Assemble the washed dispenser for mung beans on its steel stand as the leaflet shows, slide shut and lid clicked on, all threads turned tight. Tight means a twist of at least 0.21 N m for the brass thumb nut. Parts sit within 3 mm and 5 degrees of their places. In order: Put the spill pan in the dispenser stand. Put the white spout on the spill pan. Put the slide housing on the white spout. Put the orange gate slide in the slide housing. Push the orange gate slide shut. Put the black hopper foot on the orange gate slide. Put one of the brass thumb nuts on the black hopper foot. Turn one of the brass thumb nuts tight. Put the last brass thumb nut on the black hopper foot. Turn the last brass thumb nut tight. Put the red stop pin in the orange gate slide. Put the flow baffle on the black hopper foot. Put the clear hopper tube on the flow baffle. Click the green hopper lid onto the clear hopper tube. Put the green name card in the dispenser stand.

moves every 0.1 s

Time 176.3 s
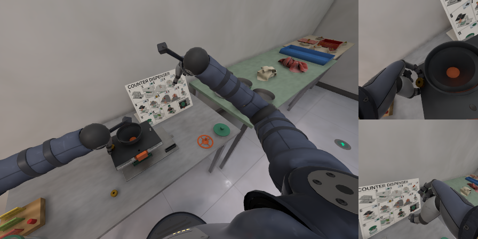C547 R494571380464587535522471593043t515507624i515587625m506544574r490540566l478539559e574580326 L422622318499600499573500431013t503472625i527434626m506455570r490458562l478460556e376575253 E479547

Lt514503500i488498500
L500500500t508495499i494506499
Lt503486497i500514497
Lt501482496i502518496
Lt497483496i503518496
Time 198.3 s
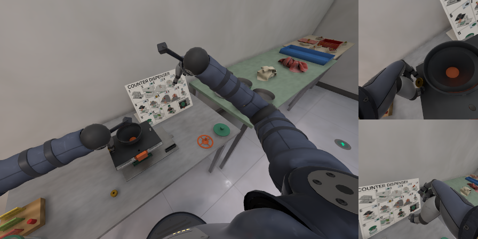C547 R494571380464587535522471593043t515507624i515587625m506544574r490540566l478539559e573580326 L422623319499600499573500431012t514472624i515435626m507455570r490458562l478460556e376575253 E479547

Lt497483495
Lt497482495i505518494
Lt498481496i504519494
Lt499480496i503519494
Lt501480497
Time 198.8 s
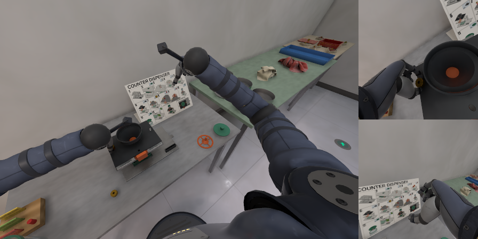C547 R494571380464587535522471593043t515507624i515587625m506544574r490540566l478539559e573580326 L422623319499600499573500431007t505469624i525438626m506455570r490458562l478460556e376575253 E479547

Lt503480497i498519495
Lt497497500i504504500
Lt496500500i505501500
Lt496502500i505499499
Lt499503500i501497499
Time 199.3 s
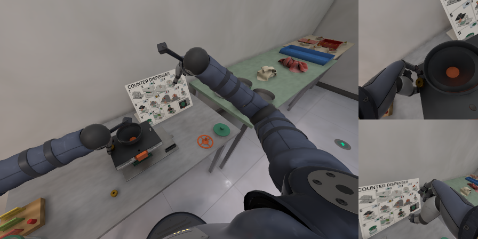C547 R494571380464587535522471593043t515507624i515587625m506544574r490540566l478539559e574580326 L422623318499600499573500431005t499467624i532440626m506455570r490458562l478460556e376575253 E479547

Lt505507500i494493500
Lt513508500i487492500
Lt516507500i484494500
Lt512502499i489499499
Lt507493498i496507499
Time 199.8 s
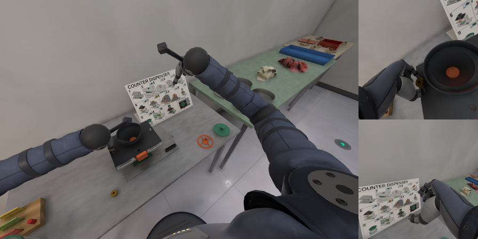C547 R494571380464587535522471593043t515507624i515587625m506544574r490540566l478539559e574580326 L422623318499600499573500431017t515476624i516431625m506455570r490458562l478460556e376575253 E479547

Lt502485497i501515497
Lt501482496i502519496
Lt497484496i503518495
L500500500
Lt496483496i504518495
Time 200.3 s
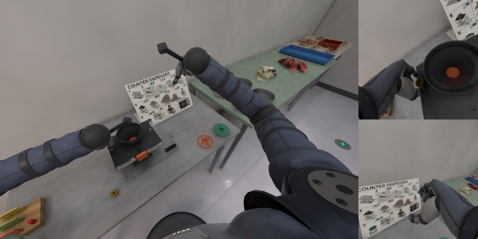C547 R494571380464587535522471593043t515507624i515587625m506544574r490540566l478539559e573580326 L422623318499600499573500431012t514472624i516435626m507455570r490458562l478460556e376575253 E479547

Lt497482495i504518494
Lt498481496i504518494
Lt499480496i503519494
Lt501480496i502519494
Lt503480497i500519495
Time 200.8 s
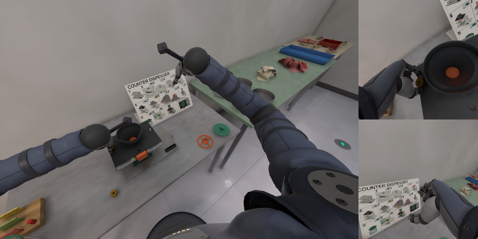C547 R494571380464587535522471593043t515507624i515587625m506544574r490540566l478539559e573580326 L422623318499600499573500431006t504468624i526439626m506455570r490458562l478460556e376575253 E479547

hold
Lt497499500i503502500
Lt495502500i504499500
Lt496503500i503498499
Lt502506500i498494499
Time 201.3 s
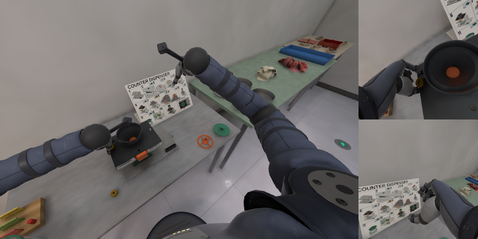C547 R494571380464587535522471593043t515507624i515587625m506544574r490540566l478539559e574580326 L422623318499600499573500431006t498468624i532439626m506455570r490458562l478460556e376575253 E479547

Lt510508500i490492500
Lt516508500i485492500
Lt515504499i487497500
Lt509497499i493504499
Lt504488498i499513498
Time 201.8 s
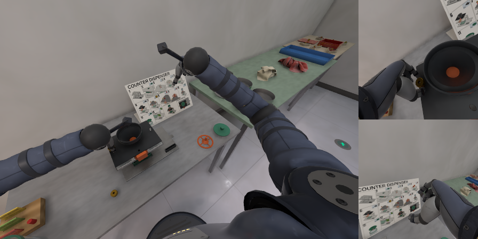C547 R494571380464587535522471593043t515507624i515587625m506544574r490540566l478539559e573580326 L422623318499600499573500431016t516475624i516432625m506455570r490458562l478460556e376575253 E479547

Lt501482496i501518496
Lt497483496i502518496
Li503517495
Lt497483496i504518495
Lt498482495i505518494
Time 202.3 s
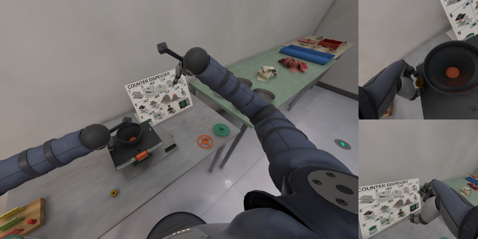C547 R494571380464587535522471593043t515507624i515587625m506544574r490540566l478539559e573580326 L422623318499600499573500431012t513472624i517435626m507455570r490458562l478460556e376575253 E479547

Lt498481496
Lt498480496i503519494
Lt500480496i502519494
Lt502480496
Lt504481496i498519494
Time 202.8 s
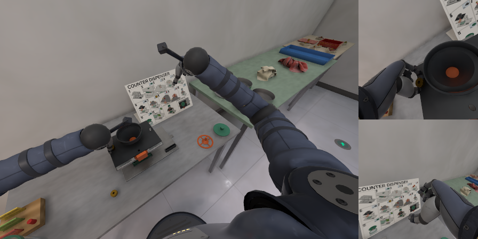C547 R494571380464587535522471593043t515507624i515587625m506544574r490540566l478539559e573580326 L422623318499600499573500431005t503467624i527439626m506455570r490458562l478460556e376575253 E479547

Lt497498500i503503500
Lt496501500i504500500
Lt496502500i504498499
Lt500504500i500496499
Lt507508500i493493500
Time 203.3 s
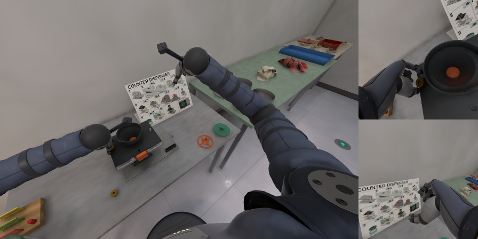C547 R494571380464587535522471593043t515507624i515587625m506544574r490540566l478539559e574580326 L422623318499600499573500431008t499469624i531438625m506455570r490458562l478460556e376575253 E479547

Lt514509500i486492500
Lt516506500i485494500
Lt511500500i490501500
Lt506491499i497509499
Lt502483497i502517497
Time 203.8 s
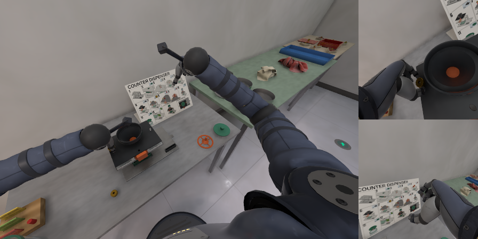C547 R494571380464587535522471593043t515507624i515587625m506544574r490540566l478539559e574580326 L422623318499600499573500431014t516474624i515433626m507455570r490458562l478460556e376575253 E479547

Lt501482496i503518496
Lt497484495i503518495
hold
Lt496483495i503518494
Lt497482496i504518494
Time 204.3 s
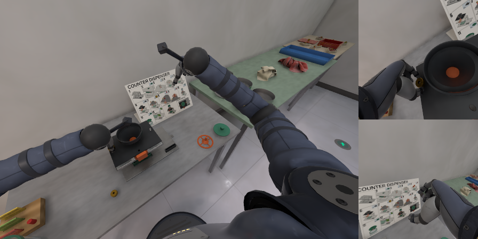C547 R494571380464587535522471593043t515507624i515587625m506544574r490540566l478539559e573580326 L422623318499600499573500431012t512472624i517435626m506455570r490458562l478460556e376575253 E479547

Lt498481496i504519494
Lt499480496i503519494
Lt501480496i501519494
Lt503480497
Li497518495
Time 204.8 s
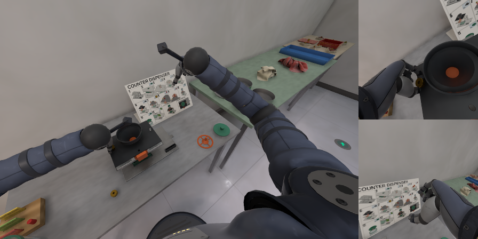C547 R494571380464587535522471593043t515507624i515587625m506544574r490540566l478539559e573580326 L422623318499600499573500431004t502467624i527440626m506455570r490458562l478460556e376575253 E479547

Lt496499500i504501500
Lt495502500i505499500
Lt497504500i503497499
Lt504507500i497494500
Lt512508500i489492500
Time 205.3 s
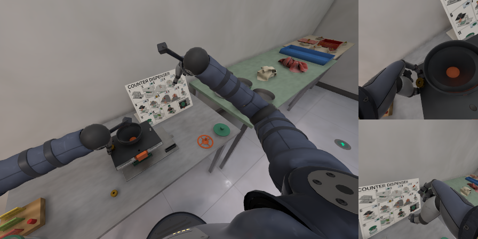C547 R494571380464587535522471593043t515507624i515587625m506544574r490540566l478539559e574580326 L422623318499600499573500431010t501471625i529436626m506455570r490458562l478460556e376575253 E479547

Lt516507500i484494500
Lt514503500i488498500
Lt508495499i495506499
Lt503486497i500514497
Lt501482496i502518496
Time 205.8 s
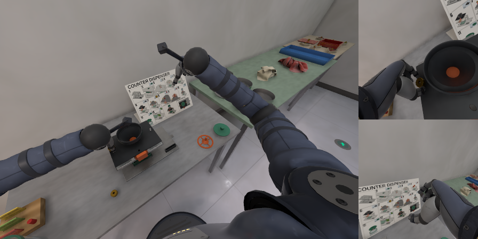C547 R494571380464587535522471593043t515507624i515587625m506544574r490540566l478539559e574580326 L422623318499600499573500431013t517473624i515434626m507455570r490458562l478460556e376575253 E479547

Lt497484496i503518496
L500500500t497484496i503518495
Lt496483495i503518494
Lt497482495i503518494
Lt498481495i505518494
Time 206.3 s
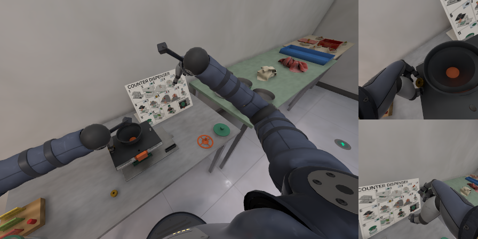C547 R494571380464587535522471593043t515507624i515587625m506544574r490540566l478539559e573580326 L422623319499600499573500431011t511472624i518436626m506455570r490458562l478460556e376575253 E479547

Lt499480496
Lt500479496i502519494
Lt502480497
Lt504480497i498519495
Lt496498500i504503500
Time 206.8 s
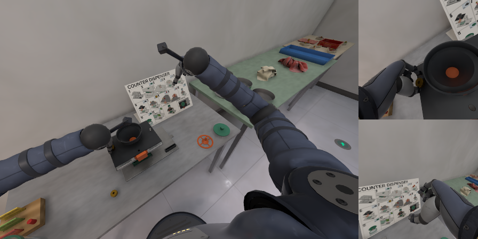C547 R494571380464587535522471593043t515507624i515587625m506544574r490540566l478539559e573580326 L422623319499600499573500431004t502467625i528440626m506455570r490458562l478460556e376575253 E479547

Lt495501500i506500500
Li504498499
Lt501505499i499496499
Lt509508500i492493500
L501500500t515508500i485492500
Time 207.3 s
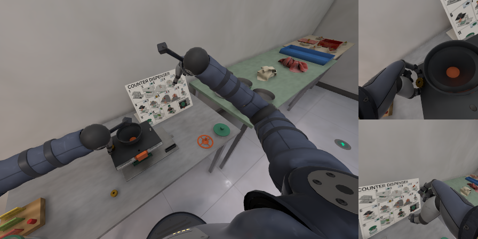C547 R494571380464587535522471593043t515507624i515587625m506544574r490540566l478539559e573580326 L422623318499600499573500431013t504473624i527434626m506455570r490458562l478460556e376575253 E479547

Lt515506500i485495500
Lt510499499i491502499
Lt504489498i498511498
Lt501482496i502518496
Lt497483496i503518496
hold
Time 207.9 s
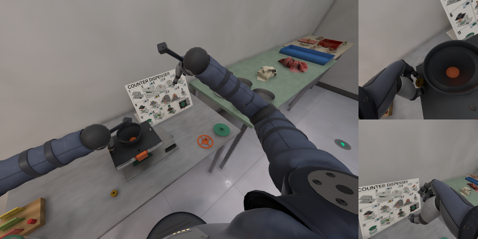C547 R494571380464587535522471593043t515507624i515587625m506544574r490540566l478539559e574580326 L422623318499600499573500431012t515472624i515434626m507455570r490458562l478460556e376575253 E479547

Li504518495
Lt497483495i504518494
Lt497482496i504518494
Lt497481496i503519494
Lt498480496i503519494
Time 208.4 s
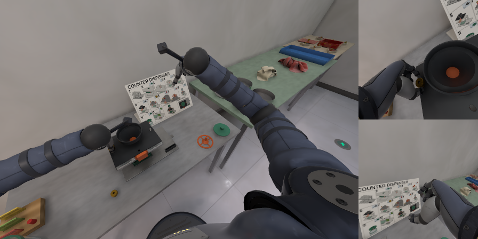C547 R494571380464587535522471593043t515507624i515587625m506544574r490540566l478539559e574580326 L422623319499600499573500431011t511472624i520436626m506455570r490458562l478460556e376575253 E479547

Lt500479496i502520494
Lt501479496
Lt494496500i503504500
Lt493499500i503501500
Lt494501499i504499499
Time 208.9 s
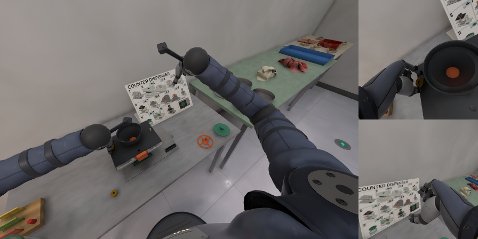C547 R494571380464587535522471593043t515507624i515587625m506544574r490540566l478539559e574580326 L422623318499600499573500431005t502467625i530440626m506455570r490458562l478460556e376575253 E479547

Lt498503499i501497499
Lt505507500i494493500
Lt513508500i487492500
Lt517507500i484494500
Lt513502499i489499500
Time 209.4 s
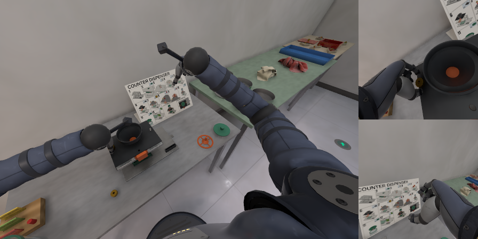C547 R494571380464587535522471593043t515507624i515587625m506544574r490540566l478539559e573580326 L422623318499600499573500431015t507474625i523432626m506455570r490458562l478460556e376575253 E479547

Lt507493498i496507499
Lt502485497i501516497
Lt501482496i503519496
Lt497484496i503518495
Lt497484496
Lt496483496i503518494
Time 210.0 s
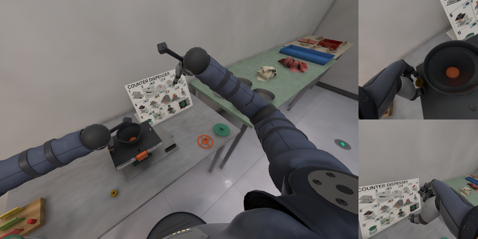C547 R494571380464587535522471593043t515507624i515587625m506544574r490540566l478539559e573580326 L422623319499600499572500431012t515472624i516435626m507455570r490458562l478460556e376575253 E479547

Lt496482496i504518494
Lt496481496i504518494
Lt497480496i504519494
Lt497479496i502519494
Li500520494
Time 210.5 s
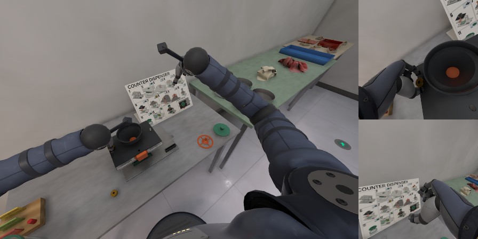C547 R494571380464587535522471593043t515507624i515587625m506544574r490540566l478539559e573580326 L422623318499600499573500431009t510470625i525437626m506455570r490458562l478460556e376575253 E479547

Lt500479496
Lt501486497i499514496
Lt495494498i501505498
Lt491499499i504499500
Lt492501499i502496500
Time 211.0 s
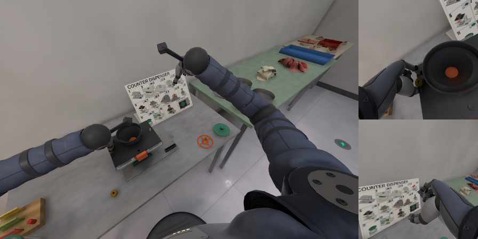C547 R494571380464587535522471593043t515507624i515587625m506544574r490540566l478539559e573580326 L423623318499600499573500431005t502469625i530441625m506455570r490458562l478460556e376575253 E479547

Lt500505499i497493500
Lt510508499i491492500
Lt515507499i486493500
Lt499499500i501500500
Lt501500501i499500500m500501502r500500501
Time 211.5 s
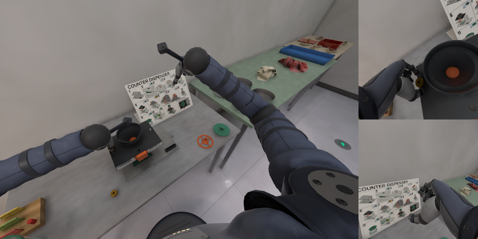C547 R494571380464587535522471593043t515507624i515587625m506544574r490540566l478539559e573580326 L422623318499600499573500431017t510475624i520432626m506455570r490458562l478460556e376575253 E479547

Lt505501500i495498500m500501504r500500502l500500502
Li491497500m500501504
Lr500500502
L500498500i498500500l500500501
L500492500r500501501
